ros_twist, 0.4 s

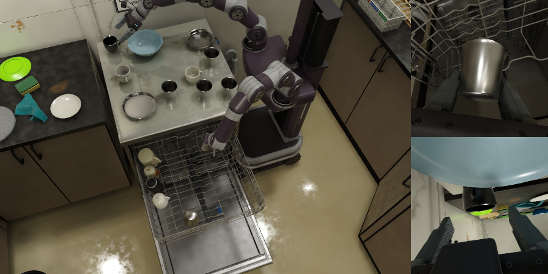R 725 -368 954, 79 -1 -61, 1 100 0, 91. L 447 216 706, -2 -59 -80, 88 -38 27, 59. Base. Camera 759 1106 2241, -16 -50 -85, -95 32 0

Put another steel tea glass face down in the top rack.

right_twist: {linear: {x: 0.000, y: 0.000, z: 0.000}, angular: {x: 0.00, y: 0.00, z: 0.00}}
right_gripper: {position: 0.091}
left_twist: {linear: {x: -0.080, y: -0.078, z: -0.116}, angular: {x: -0.01, y: 0.68, z: 0.20}}
left_gripper: {position: 0.049}
cmd_vel: {linear: {x: 0.000, y: 0.000}, angular: {z: 0.000}}
